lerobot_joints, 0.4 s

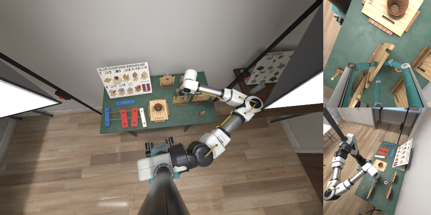R joints 108 67 -99 128 96 -89 68, 483 -283 120, 0 1 -100, 99 -12 0, 13, tips 0 -5 200, 12 12 200, -12 12 200. Torso joints 291. Base. Camera 105 -21 990, 35 -7 -93, -21 -98 0
{"j1.pos": 107.6, "j2.pos": 66.8, "j3.pos": -98.6, "j4.pos": 128.2, "j5.pos": 96.0, "j6.pos": -89.4, "j7.pos": 67.6, "grip.pos": 8, "thumb_x.pos": 0.0, "thumb_y.pos": -4.8, "thumb_z.pos": 199.6, "index_x.pos": 12.2, "index_y.pos": 12.2, "index_z.pos": 200.4, "middle_x.pos": -12.2, "middle_y.pos": 12.1, "middle_z.pos": 200.5, "t1.pos": 291.0, "forward.pos": 0.0, "left.pos": 0.0, "turn_left.pos": 0.0}

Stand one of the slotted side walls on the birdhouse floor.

{"j1.pos": 107.6, "j2.pos": 66.8, "j3.pos": -98.6, "j4.pos": 128.2, "j5.pos": 96.0, "j6.pos": -89.3, "j7.pos": 67.6, "grip.pos": 11, "thumb_x.pos": 0.0, "thumb_y.pos": 17.9, "thumb_z.pos": 188.9, "index_x.pos": 6.1, "index_y.pos": -13.9, "index_z.pos": 194.8, "middle_x.pos": -6.1, "middle_y.pos": -12.9, "middle_z.pos": 193.9, "t1.pos": 291.0, "forward.pos": 0.0, "left.pos": 0.0, "turn_left.pos": 0.0}
